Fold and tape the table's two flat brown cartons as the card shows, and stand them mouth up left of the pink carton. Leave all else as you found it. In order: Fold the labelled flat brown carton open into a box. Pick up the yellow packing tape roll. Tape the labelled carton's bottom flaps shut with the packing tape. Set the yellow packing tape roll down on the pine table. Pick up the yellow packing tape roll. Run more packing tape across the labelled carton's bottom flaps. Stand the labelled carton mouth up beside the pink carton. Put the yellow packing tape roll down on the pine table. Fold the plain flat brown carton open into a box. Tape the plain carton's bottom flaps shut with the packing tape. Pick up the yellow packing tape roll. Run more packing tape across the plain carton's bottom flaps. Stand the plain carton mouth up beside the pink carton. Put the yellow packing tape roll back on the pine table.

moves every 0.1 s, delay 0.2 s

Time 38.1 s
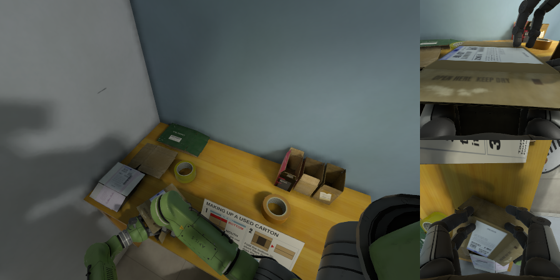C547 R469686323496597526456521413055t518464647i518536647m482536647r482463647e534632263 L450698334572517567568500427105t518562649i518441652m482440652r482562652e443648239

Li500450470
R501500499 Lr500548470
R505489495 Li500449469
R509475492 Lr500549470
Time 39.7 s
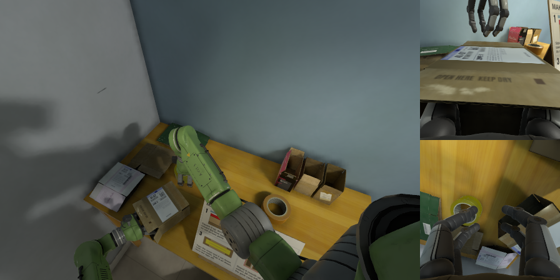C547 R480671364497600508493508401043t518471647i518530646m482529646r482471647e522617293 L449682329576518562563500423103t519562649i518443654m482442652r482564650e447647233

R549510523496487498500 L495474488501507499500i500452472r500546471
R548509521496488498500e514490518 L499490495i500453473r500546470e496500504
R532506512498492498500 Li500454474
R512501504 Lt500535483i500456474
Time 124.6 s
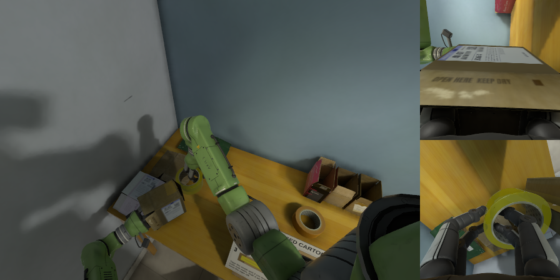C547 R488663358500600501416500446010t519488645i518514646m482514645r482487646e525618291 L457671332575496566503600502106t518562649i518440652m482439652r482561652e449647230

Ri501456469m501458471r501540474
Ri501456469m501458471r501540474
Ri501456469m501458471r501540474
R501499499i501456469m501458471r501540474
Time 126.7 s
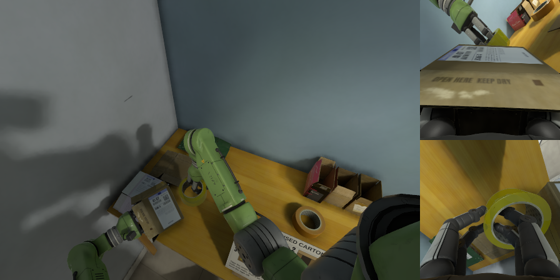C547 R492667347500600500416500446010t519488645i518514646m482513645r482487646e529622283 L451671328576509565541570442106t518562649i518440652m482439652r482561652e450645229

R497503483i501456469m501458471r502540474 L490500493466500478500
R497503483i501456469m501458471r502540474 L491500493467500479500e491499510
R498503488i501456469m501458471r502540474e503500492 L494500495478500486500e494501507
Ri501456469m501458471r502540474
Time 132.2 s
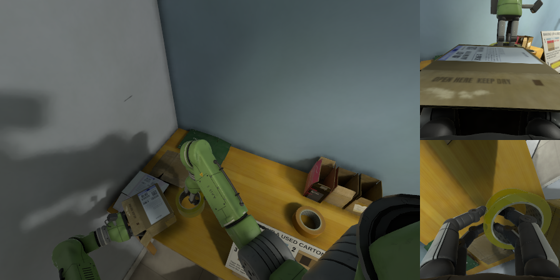C547 R490669339500600500416500446010t519488645i518514646m482513645r482487646e531624276 L446672324581516556557500418106t518562649i518440652m482439652r482561652e446644233

R509497461500487500500i502457469m502458470r502539475
R507498451i502456468m502458470r502539474
R492499450i502456469m502458470r502539475
R474500454i502456468m502458470r502539475
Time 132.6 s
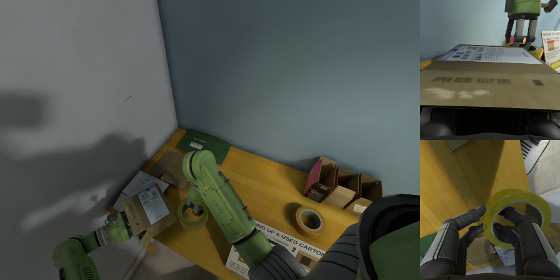C547 R493669323500600500426500433010t519488645i518514646m482513645r482487646e539625263 L446672324581516556557500418106t518562649i518440652m482439652r482561652e446644234

R463500465i502457468m502458470r502539475
R462500478499500500500i502457468m502458470r502539475
R471500492i502457468m502458470r502539475
R483499503i502456469m502458470r502539475
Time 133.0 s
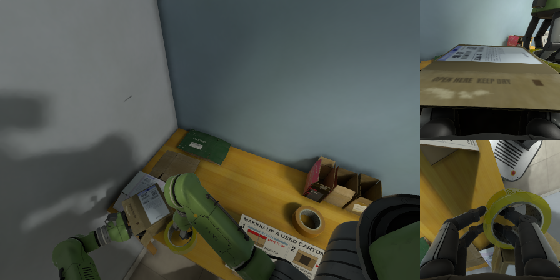C547 R479669308501600501426501432010t519488645i518514646m482513645r482487646e537626261 L446672324581516556557500418106t518562649i518440652m482439652r482561652e446644234

R493498504i502457469m502458470r502539475
Rt499530482i502456468m502458471r502539475
Ri502457468m502458471r502539475
R499498501i502457468m502458471r502539475
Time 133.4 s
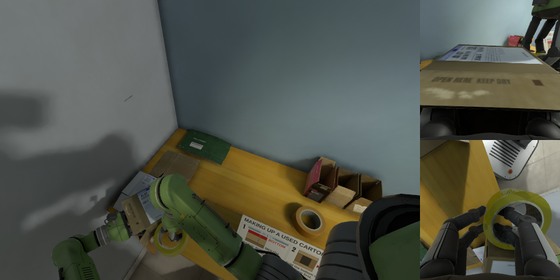C547 R475669309501600500426500432010t519487645i518514646m482513645r482487646e534626263 L446672325581516556557500418106t518562649i518440652m482439651r482561652e446644234

Ri502457468m502458471r502539475 L502500498
Ri502457469m502458471r502539476
Ri502457469m502458471r502539476 Lt500531486
Ri502457469m502458471r502539476
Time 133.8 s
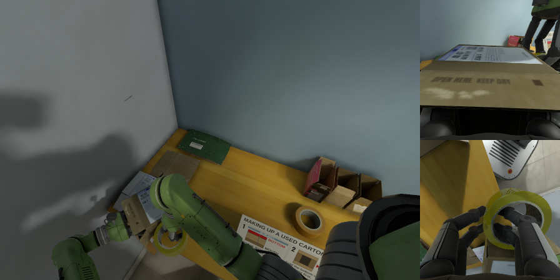C547 R475669309500600500427500432010t519487645i518514646m482514645r482487646e534626264 L446672325581516556557500418106t518561649i518440652m482439651r482561652e446644234

Ri502457469m502458471r502539476
Ri502457469m502458471r502539476
Ri502457469m502458471r502539476
Ri502457469m502458471r502539476
Ri502457469m502458471r502539476
Ri502457469m502458471r502539476
Ri502457469m502458471r502539476
Ri502457469m502458471r502539476
Ri502457469m502458471r502539476
Ri502457469m502458471r502539476 Lt501531487
Ri502457469m502458471r502539476
Ri502457469m502458471r502539476
Ri502457469m502458471r502539476
Ri502457469m502458471r502539476
Ri502457469m502458471r502539476
Ri502457469m502458471r502539476
Ri502457469m502458471r502539476 Lt500531486
Ri502457469m502458471r502539476
Ri502457469m502458471r502539476
Ri502457469m502458471r502539476
R501499501i502457469m502458471r502539476
R503499502i502457469m502458471r502539476
R507498504i502457469m502458471r502539476 Lt500532486
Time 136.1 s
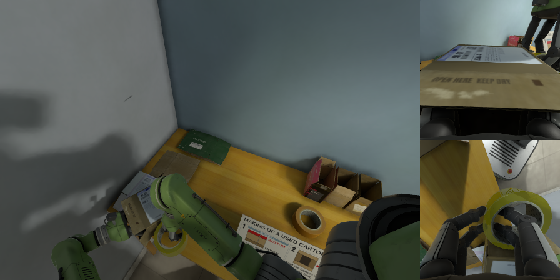C547 R475669309500600500427500432010t519487645i518514646m482514645r482487646e534626263 L446672325581516556557500418106t518561649i518440652m482439651r482561652e446644234

R512498507i502457468m502458470r502538476
R515499510i502457468m502458470r502538476
R516499511i502457468m502458470r502538476
R518499509i502457468m502458470r502538476
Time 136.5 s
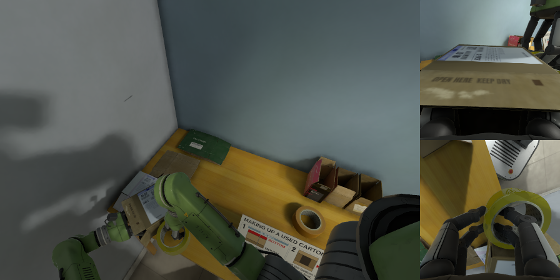C547 R479669311500600500427500432010t518488645i518514646m482514645r482487646e536626263 L446672324581516557557500418106t518562649i518440652m482439651r482561652e446644234

R521498507i502457468m502458470r502538476
R522499511i502457469m502458470r502539476
R520499522i502457469m502458470r502539476e500495504
R514499530i502457469m502458470r502538476e494495513
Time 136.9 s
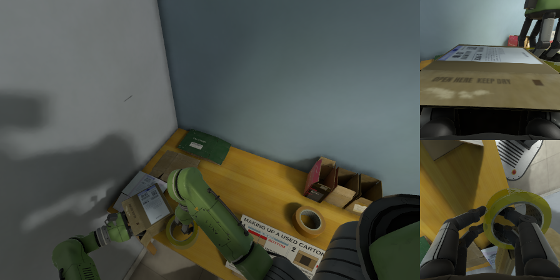C547 R485669314500600500426500432010t518488645i518514646m482514645r482487646e538626261 L446672324581516556557500418106t518562649i518440652m482439652r482561652e446644233

R504499534i502457469m502458470r502539476e488496520
R496499530i502457468m502458470r502539476e486498522
R488498519i502457468m502458470r502539476e487498517 Lt501532485
R485499513i502457469m502458470r502539476e488497515
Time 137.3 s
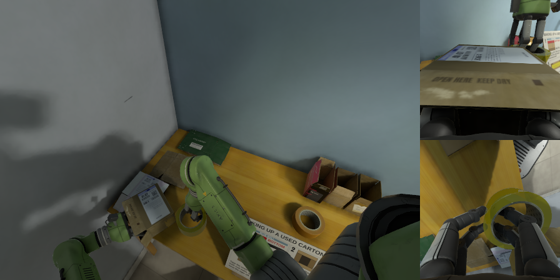C547 R491670326500600499426499432010t518488645i518514646m482514645r482487646e536625267 L446672325581516557557500418106t518562649i518440652m482439652r482561652e446644234

R484498517i502457469m502458470r502539476
R482498522t499531481i502458469m502458470r502539475
R482498525i502459471m502457470r502538476
R483499525i502459470m502458470r502539475 Lt500532486
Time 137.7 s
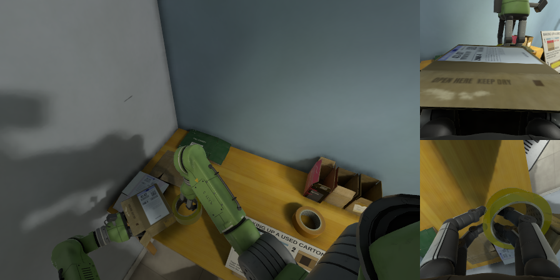C547 R484669336501600499427500432010t518486646i518512645m482514646r482487646e528623278 L446672324581516556557500418106t519561649i518439652m482439652r482561652e446644234

R483498525i502459470m502458470r502539475
R483498525i502459470m502458470r502539475
R483498524i502459470m502458470r502539475
R484498524i502459470m502458470r502539475
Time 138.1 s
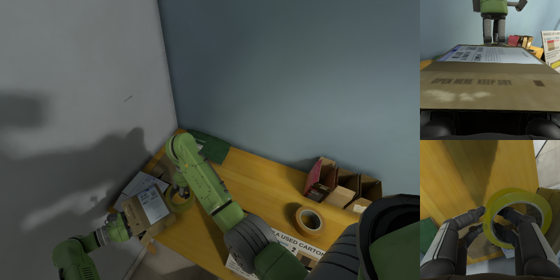C547 R478669346501600499426500432010t518486646i518512645m482514646r482487646e522621285 L446672324581516556557500418106t519561649i518439652m482439652r482561652e446644233

R484498525i502459470m502458470r502539475
R487498524i502459470m502458470r502539475 Lt500531487i500450469
R493498521i502459470m502458470r502539475
R493498518i502459470m502458470r502539475
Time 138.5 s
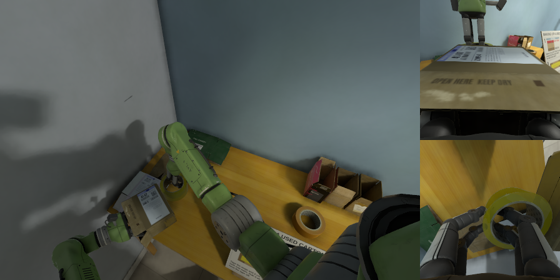C547 R470669358501600499426500432010t518486646i518513645m482514646r482487646e515616296 L446672324581516556557500418106t519561649i518439652m482439652r482561652e446644233

R482498517i502459470m502458470r502539475
R472498513i502459471m502458470r502539475
R466498505i502459471m502458470r502539475
R468499496i502459471m502458470r502539475
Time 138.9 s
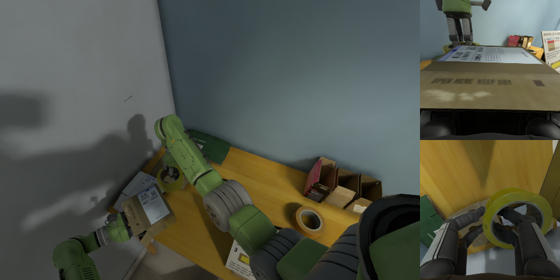C547 R463669367501600499426500432010t518486646i518512645m482514646r482487646e507609306 L446672324581516556557500418106t519561649i518439652m482439652r482561652e446644233

R476498486i502459471m502458470r502539475
R484498482i502459470m502458470r502539475
R486498483i502458470m502458470r502539475 Li500450469
R485500484i502458470m502459470r502539475
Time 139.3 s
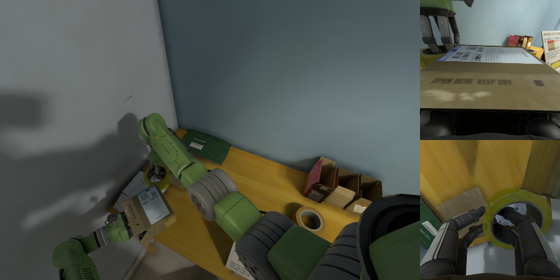C547 R451669365501600500426501433010t518486646i518513646m482513645r482487646e501607305 L447672323581516556557500418106t519562649i518440652m482440652r482562651e447644233

R484501485i502458470m501459471r502540475
R485501487i502460472m501459471r502540475 Lt500529487i500450469
R488501493t501534481m500459472r500542470
R495501497498503500500 L503496504497505506500i500451469
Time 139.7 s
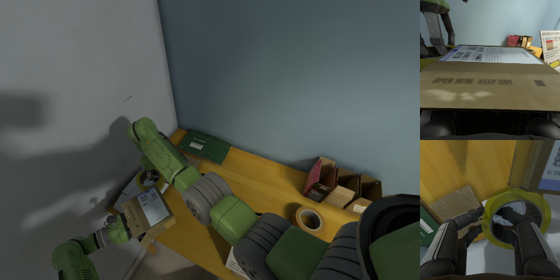C547 R445669362501600502427502432010t517483646i518509645m482513645r482486646e497606305 L446672323581516557557500418106t519562649i518440653m482440652r482562651e447644232

R508500503502506496500 L500495502491514519500i500452470
R516500505503508493500 L496495499487520528500t499530488i500453471
R519501503502508492500 L495494499486522532500t499529488i500454472
R519501502501507492500 L496494500488521533500i500455472
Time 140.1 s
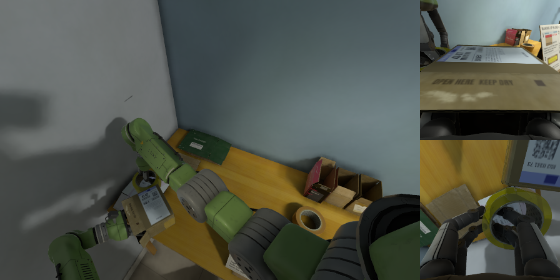C547 R445669362505600502424505436010t519486646i518512646m482513645r482487646e496604305 L446672323582535544547502412106t519562649i518439653m482439652r482561652e443642238

R520501502500507492500 L498495501492521534500i500457473
R520500501499507492500t500531482i500459470 L500496501495521534500i500458474
R520500500498507492500e498495505 L502496502497520533500i500459475e507484517
R520501500497507492500e498499505 L504497501500519532500i500461476e511485510
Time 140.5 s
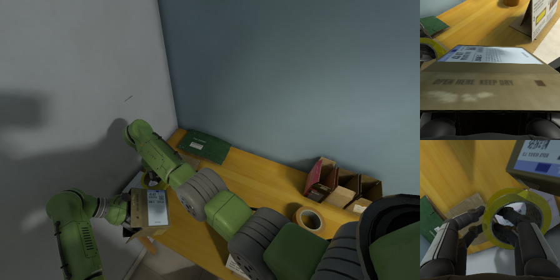C547 R453671363518598502418516444010t519486646i518512646m482513645r482487646e496603306 L443671323562577512515504401106t518562649i518439653m482439652r482561652e440635248

R520501500496506492500 L504498500502519531500i500462477e514491503
R516501499496504494500 L504499500502516525500t500528489i500464478e512496500
R508499498 L502499500502508513500i500466479
Re498485505
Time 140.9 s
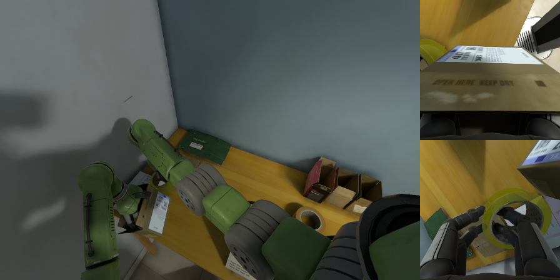C547 R461672363529596495416523451010t519486646i518512646m482513645r482487646e494601310 L443671323522598501485504401106t518562649i518440652m482439652r482562651e445631250

R501498499 Li500460481
L501499499t501527489i500457480
Li500454479
Lt501527490i500452477
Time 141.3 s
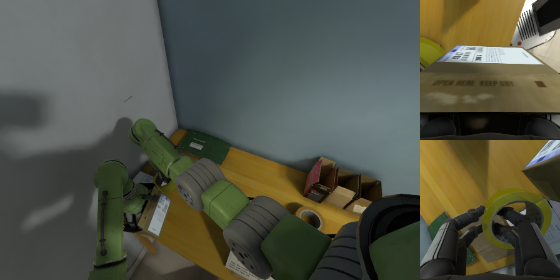C547 R462672363530595494416524451010t519486646i518512646m482513645r482487646e494600310 L443671323515599501481504402101t518562649i518445650m482439652r482561652e446632250

Lt501527490i500451475
R502498498t499531482i501459470m501459472r501542471 Lt501527490i500451474
Re498490503 Li500452472
R502499499i501459469m501459472r501542471e498489503 Li500452471e500501502
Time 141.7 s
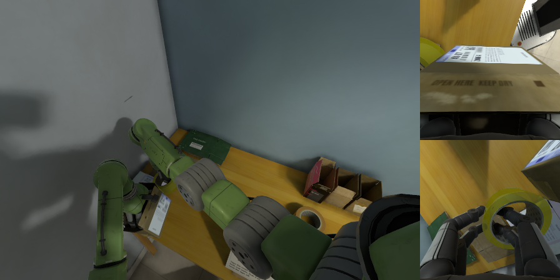C547 R462672363530595494416524451010t519486646i518512646m482513645r482487646e494600310 L443671323515599501481504402104t518560649i518440650m482438651r482560652e446632250

Ri501459469m501459472r501542471
Ri501459469m501459472r501542471 Lt502529489i500451470
Ri501459469m501459471r501542471
Ri501459469m501459471r502542471 Li500451469
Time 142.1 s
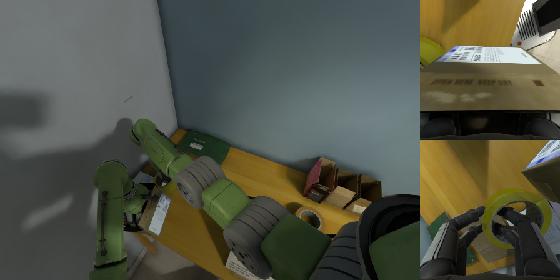C547 R462673363530595494416524451010t518486646i518512646m482513645r482487646e494598310 L443672323515599501481504402106t518560650i518438651m482437651r482559652e446632250

Ri501459469m502459471r502542471 Lt502530488
Ri502459469m502459471r502542471
Ri502459469m502459471r502541471
Ri502459469m502459471r502541471 Li500452469
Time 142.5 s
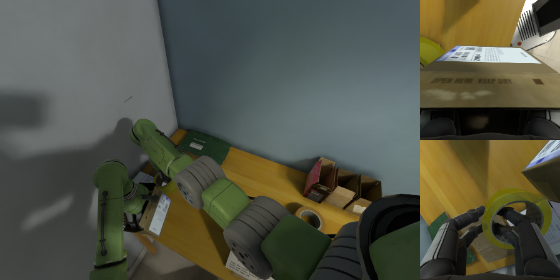C547 R462673363530595494416524451010t518486646i518512646m482513645r482487646e494598310 L443672323515599501481504402106t519560650i518438652m482438651r482560652e446632250

Ri502459469m502459471r502541471 Lt501531487
Ri502459469m502459472r502541472 Li500453470m500452470
Ri502459469m502459472r502541472
Ri502458469m502459472r502541472 Lt501532487i500454471
Ri502458469m502459472r502541472 Lt501532486i500455472
Ri502458469m502459472r502541472 Li500456473
Ri502458469m502459472r502541472 Li500457474
Ri502458469m502459472r502541472 Lt501533486i500459475m500452470
Rt499530483i502458469m502459472r502541472 Li500460475
Ri502458469m502459472r502541472 Li500461476m500452470
Ri502458469m502459472r502541472 Lt501533485i500463477
Ri502458469m502459472r502541472 Li500464478
Ri502458469m502459472r502541472 Li500465479
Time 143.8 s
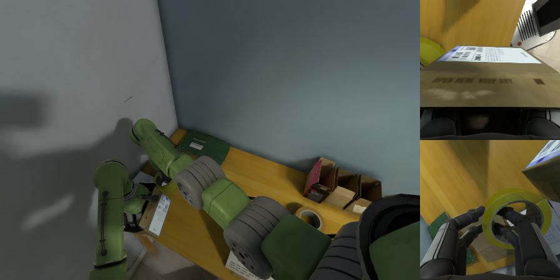C547 R462673363530595494416524451010t518486646i518512646m482513645r482487646e494598310 L443672323515599501481504402106t519561649i518439653m482439652r482561652e446632250

Ri502458469m502459472r502541472
Ri502458468m502459472r502541472 Li500459480
Ri502458468m502459472r502541472 Lt501531486i500456479m500450469
Ri502458468m502459472r503541472 Lt501531487i500454478
Ri502458468m502459472r503541472 Li500452477
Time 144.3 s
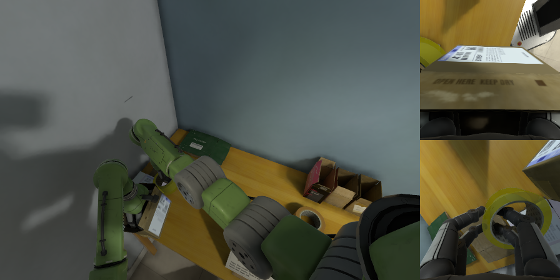C547 R462673363530595494416524451010t518486646i518512646m482513645r482487646e494598310 L443672323515599501481504402102t519562648i518444650m482440651r482562651e446632250

Ri502458468m503459472r503541472 Lt501530487i500451475m500450468
Ri502458468m503459471r503541472 Li500451474m500450469
Ri502458468m503459471r503541472 Lt501531487i500451472
Ri503458468m503459471r503541472 Li500450471
Ri503458468m503459472r503541472 Lt501530488i500450470
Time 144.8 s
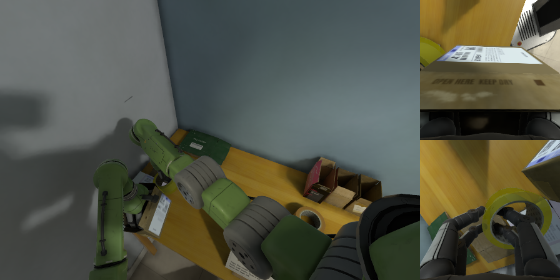C547 R462673363530595494416524451010t518486646i518512646m482513645r482487646e494598310 L443672323515599501481504402106t519560649i518439651m482438652r482560652e446632250

Ri503458468m503459472r503541472 Li500450469m500452469
Ri503458467m503459471r503541472
Ri503458467m503459471r503541472 Lm500452470
Ri503458467m503459471r503541472 Lm500453470
Ri503458468m503459471r503541472 Lm500454471
Ri503458468m503459471r503541472 Li500451468
Ri503458467m503459471r503541472 Lt500529488i500451469m500456472
Rt499530483i503458467m503459471r503541472 Lm500457473
Ri503458467m503459471r503541472 Li500452469m500458474
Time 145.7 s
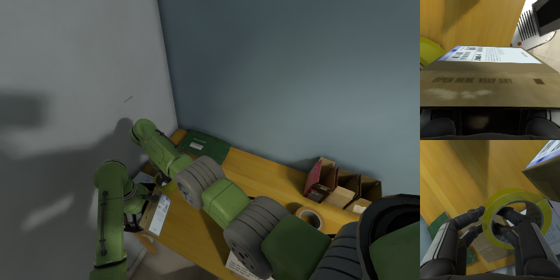C547 R462673363530595494416524451010t518486646i518512646m482513645r482487646e494598310 L443672323515599501481504402106t519561649i518439653m482438653r482561652e446632250

Ri503458467m503459471r503541472 Li500453470m500459475
Ri503458467m503459471r503541472 Lt500529489i500453471m500461476
Ri503458467m503459471r503541472 Lt500528489i500454472m500462477
Ri503458467m503459471r503541472 Li500455473m500464478
Ri503458467m503459471r503541472 Li500456473m500465479
Ri503458467m503459471r503541472 Li500457474
Ri503458467m503459471r503541472 Li500458475m500461481
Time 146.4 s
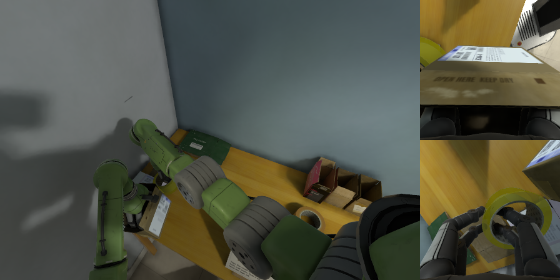C547 R462673363530595494416524451010t518486646i518512646m482513645r482487646e494598310 L443672323515599501481504402106t519562649i518440653m482440651r482562651e446632250

Ri503458467m503459471r503541472 Li500459476m500458480
Ri503458467m503459471r503541473 Li500461476m500456478
Ri503458467m503459471r503541473 Li500463477m500454477
Ri503458467m503459471r503541473 Li500464479m500452476
Ri503458467m503459471r503541473 Li500462480m500451474
